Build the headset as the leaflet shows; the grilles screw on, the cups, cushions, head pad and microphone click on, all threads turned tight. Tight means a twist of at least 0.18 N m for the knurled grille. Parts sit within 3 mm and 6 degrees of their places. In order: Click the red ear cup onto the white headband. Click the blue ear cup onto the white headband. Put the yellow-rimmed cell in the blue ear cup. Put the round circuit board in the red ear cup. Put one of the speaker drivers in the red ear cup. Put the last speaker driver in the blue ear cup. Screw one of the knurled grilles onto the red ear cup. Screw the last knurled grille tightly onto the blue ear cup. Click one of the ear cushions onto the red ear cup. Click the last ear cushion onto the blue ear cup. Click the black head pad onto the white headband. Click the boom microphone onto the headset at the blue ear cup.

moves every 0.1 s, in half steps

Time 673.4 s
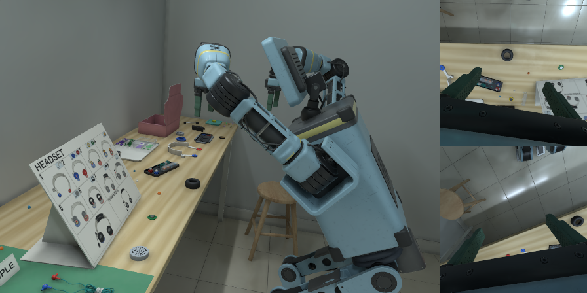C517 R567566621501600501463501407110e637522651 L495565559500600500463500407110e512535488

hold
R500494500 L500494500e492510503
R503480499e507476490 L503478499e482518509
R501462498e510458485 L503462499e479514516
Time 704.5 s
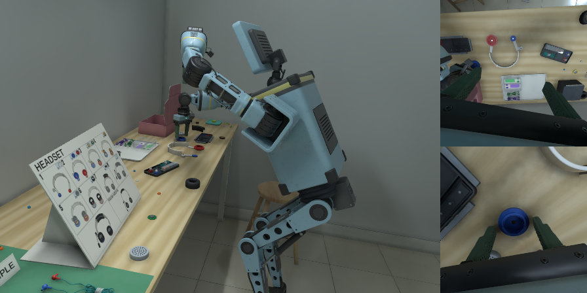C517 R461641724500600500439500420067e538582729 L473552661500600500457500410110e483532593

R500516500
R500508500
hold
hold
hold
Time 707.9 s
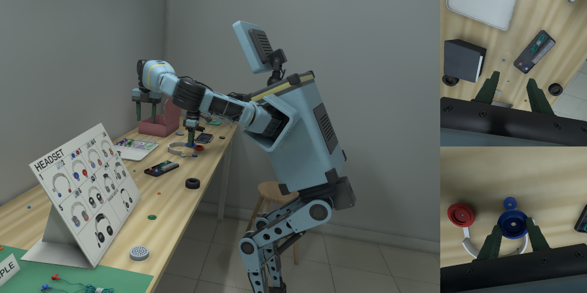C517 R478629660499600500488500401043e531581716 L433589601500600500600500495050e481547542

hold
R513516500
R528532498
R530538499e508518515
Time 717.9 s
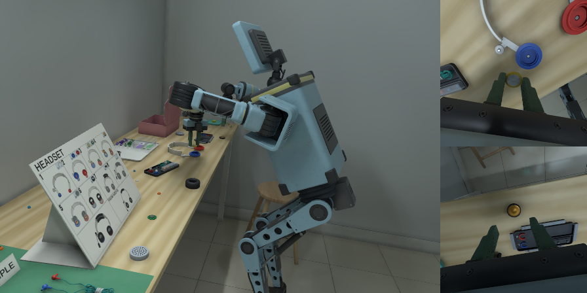C517 R520624754500600500488500401056e595576769 L484627651500600499589500546028e473554575

L534530539502520501500
L516518517502512501500
L504506504
hold
L500500500
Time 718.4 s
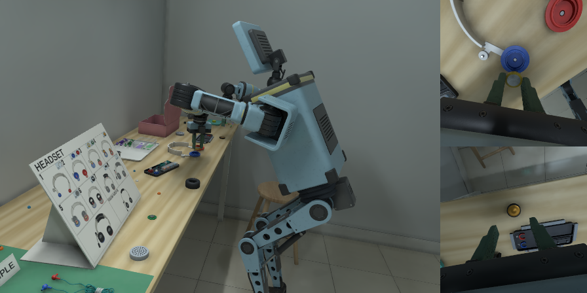C517 R520624754500600500488500401056e595576769 L487631654500600500592500540028e473556581

L499502502
L492510512
L487518522
L487522522
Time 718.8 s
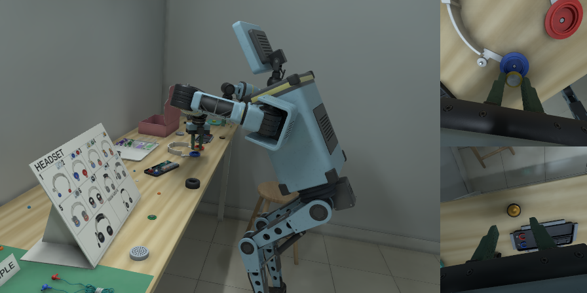C517 R520624754500600500488500401056e595576769 L486633657500600500592500540028e473557583

L489524517
L495520511
L497514505
L499510502
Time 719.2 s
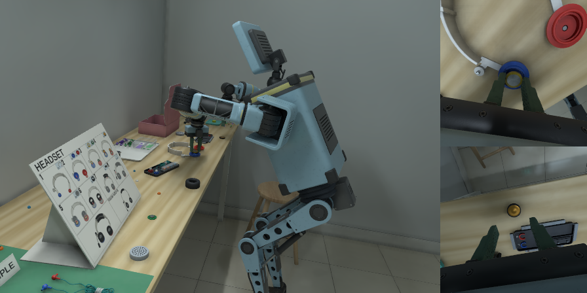C517 R520624754500600500488500401056e595576769 L484637659500600500592500540028e473560586

L500508500
L500504500
L500502500
hold
hold
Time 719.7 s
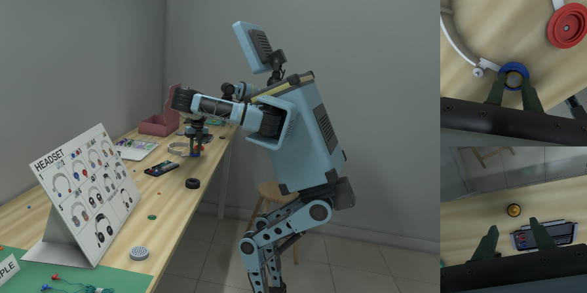C517 R520624754500600500488500401056e595576769 L485638659500600500592500540028e473561586

L500500500500500500510
hold
hold
hold
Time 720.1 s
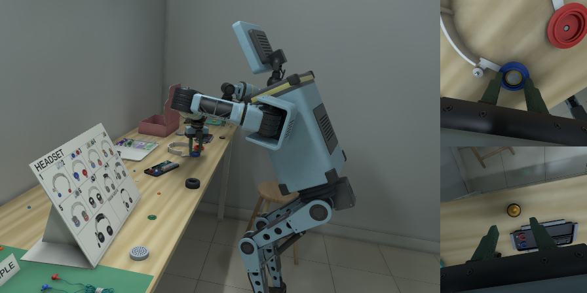C517 R520624754500600500488500401056e595576769 L485638659500600500592500540038e473561586

L500496500
R501500498 L500476500
R499500497 L499452497
L497430483500496500500
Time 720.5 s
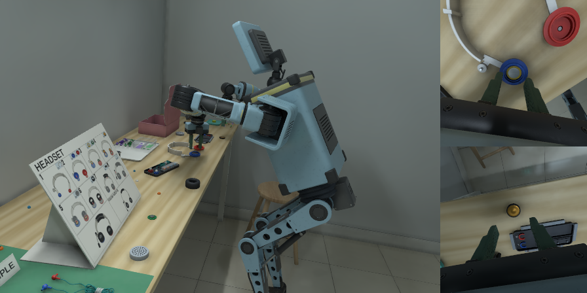C517 R520624754500600500488500401056e595576769 L484631659500600500592500540038e473558585

L495424462500492500500
L490442430500490500500e503462428
L486470406498490499500e503478408
L486490394499490497500e508490394
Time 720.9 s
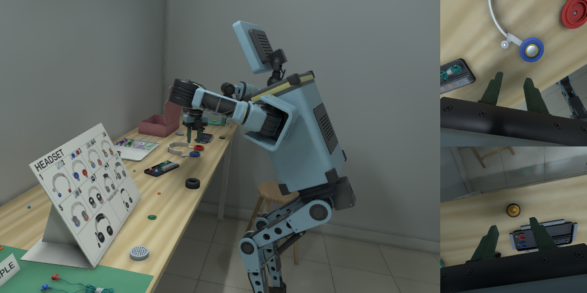C517 R520624754500600500488500401056e595576769 L482621642500600500588500547038e474551570

L486500393499490497500e513500388
L486500394500490500500
L484502394499490502500
L484502394498490499500
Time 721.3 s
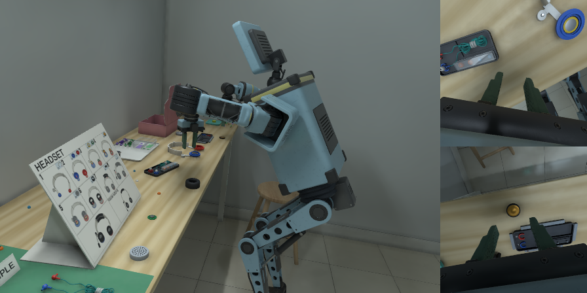C517 R520624754500600500488500401056e595576769 L478621619500600500585500553038e478552546

L486502393498490499500
L486504393498490499500
L486502393500490500500e561524401
L484502394500490500500e567526406
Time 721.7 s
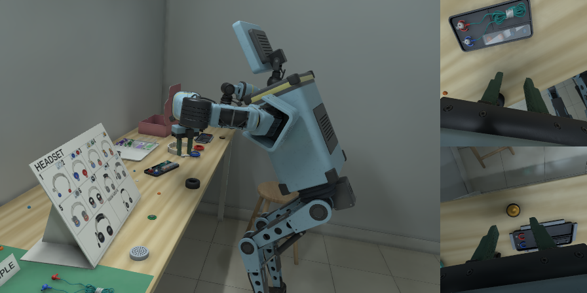C517 R520624754500600500488500401056e595576769 L475621596500600501580500560038e489558523

L484502394498490499500e571528417
L486504394498490499500
L486502394499490502500
L485502392499490502500
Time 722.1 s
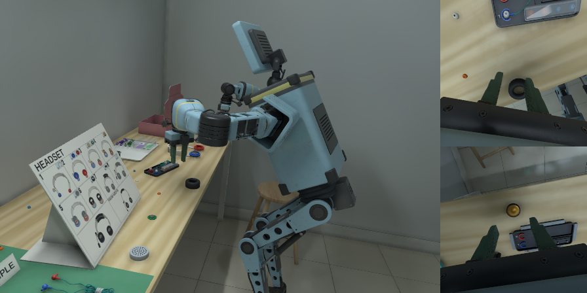C517 R520624754500600500488500401056e595576769 L472622573500600501575500566038e505566506

L485502392498490499500
L486502394498490499500
L484502394497490501500
L484504394499490502500e563534476
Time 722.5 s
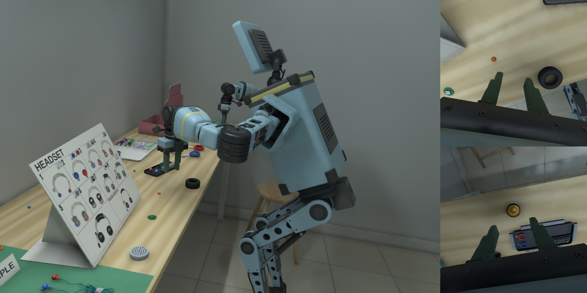C517 R520624754500600500488500401056e595576769 L468622549500600500570500571038e521573496

L486504394500490500500e556532481
L486502394500490500500e547516486
L484502394498490499500e542508487
L485502392498490499500
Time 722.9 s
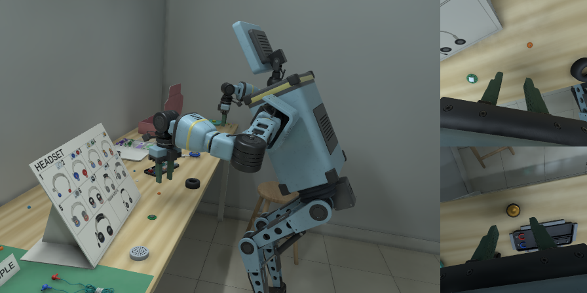C517 R520624754500600500488500401056e595576769 L465623526501600500565499576038e532578493

L484502394499490502500
L485502396499490502500
L486502403497490501500e507506499
L487502422498490499500
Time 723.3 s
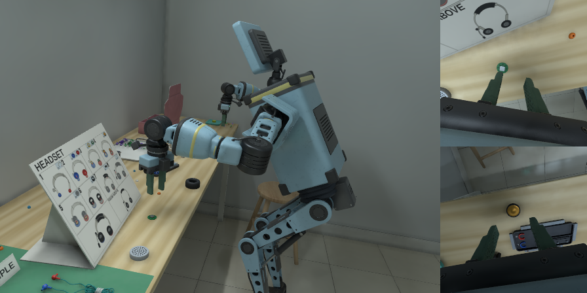C517 R520624754500600500488500401056e595576769 L462623505500600500559500581038e537579492

L492502445500492500500
L495500469499494502500
hold
hold
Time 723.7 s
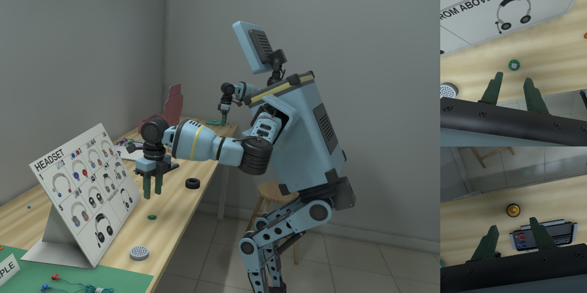C517 R520624754500600500488500401056e595576769 L461623499500600500556500583038e537579492

hold
hold
L503522499498500499496
L505544498498498499500
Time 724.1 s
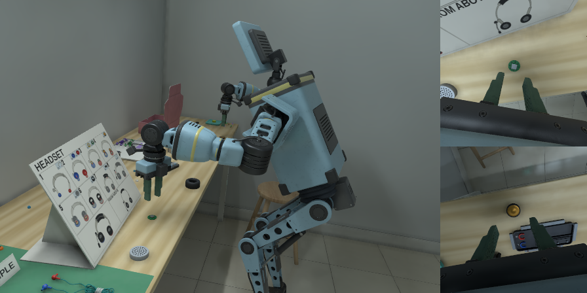C517 R520624754500600500488500401056e595576769 L461627499500600499556500583034e537579492

L507558499500496500500e512510499
L505562498e509514500
L503558499
L503546499
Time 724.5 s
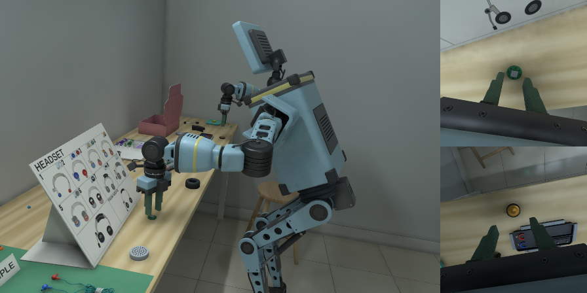C517 R520624754500600500488500401056e595576769 L462639499500600500554500584034e539581491

L502530501
L500518500
hold
hold
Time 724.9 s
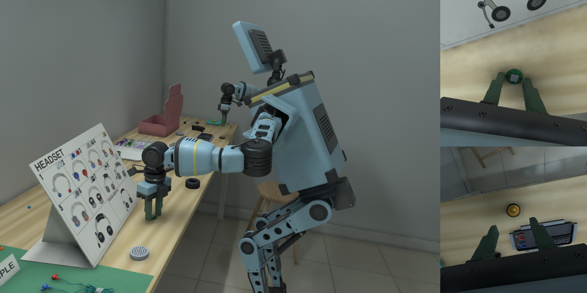C517 R520624754500600500488500401056e595576769 L462643499500600500554500584034e539580491

hold
hold
L500500500500500500466
hold
hold
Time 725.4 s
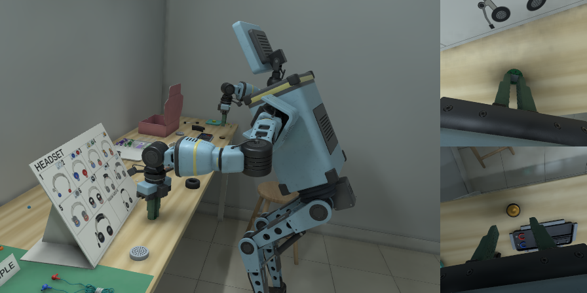C517 R520624754500600500488500401056e595576769 L462643499500600500554500584012e539580491

hold
L500496500
L499476502
L500452504
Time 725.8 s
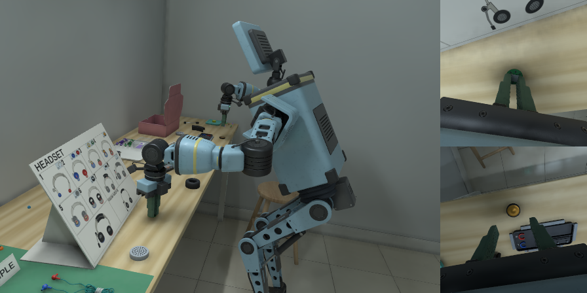C517 R520624754500600500488500401056e595576769 L462639499500600500554500584012e539580491

L504432520e500500500
L507424539e497502501
L510440570e493498501
L515466595e490498502
